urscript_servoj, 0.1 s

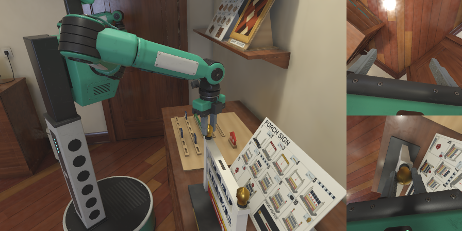R joints 58 134 -79 116 -75 69 -103, 175 -681 299, 0 0 -100, 100 -9 0, 29. L joints 128 69 -111 114 108 -98 44, 477 376 434, 0 0 -100, 0 100 0, 110. Torso joints 671. Base. Camera -369 -1130 705, 58 68 -44, 74 -67 -5
servoj([1.0049, 2.3345, -1.3759, 2.0242, -1.3144, 1.2078, -1.8041]) # right
rq_move(188) # right
servoj([2.2333, 1.2068, -1.9348, 1.9984, 1.8855, -1.7139, 0.7717]) # left
rq_move(0) # left
set_torso([0.671])
set_base([0.000, 0.000, 0.0000])

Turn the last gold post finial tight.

servoj([0.9579, 2.3368, -1.3629, 2.0207, -1.2900, 1.1780, -1.4948]) # right
rq_move(202) # right
servoj([2.2322, 1.2055, -1.9352, 1.9968, 1.8853, -1.7132, 0.7710]) # left
set_base([0.000, 0.000, 0.0001])
